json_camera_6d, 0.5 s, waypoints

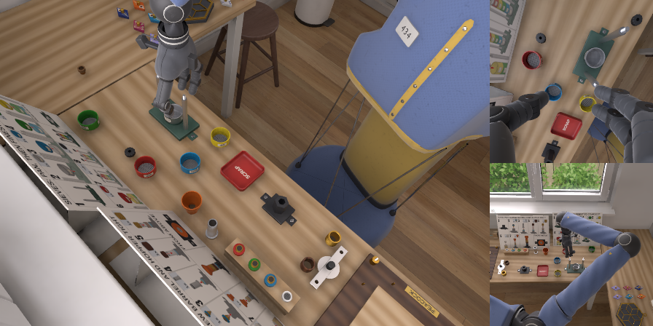R -160 -158 867, -11 50 86, 41 -77 50, 65, tips 0 -45 177, 15 43 178, -15 43 178. Base. Camera 1621, 11 -51 -85
{"arm": {"position": [-0.160, -0.158, 0.867], "rotation": [-0.907, -0.403, 0.119, 0.406, -0.766, 0.498], "gripper": 0.065, "thumb": [0.000, -0.045, 0.177], "index": [0.015, 0.043, 0.178], "middle": [-0.015, 0.043, 0.178]}, "base": [0.000, 0.000, 0.000]}

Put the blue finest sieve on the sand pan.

{"arm": {"position": [-0.138, -0.055, 0.895], "rotation": [-0.908, -0.400, 0.122, 0.405, -0.765, 0.502], "gripper": 0.065, "thumb": [0.000, -0.045, 0.177], "index": [0.015, 0.043, 0.178], "middle": [-0.015, 0.043, 0.178]}, "base": [0.000, 0.000, 0.000]}
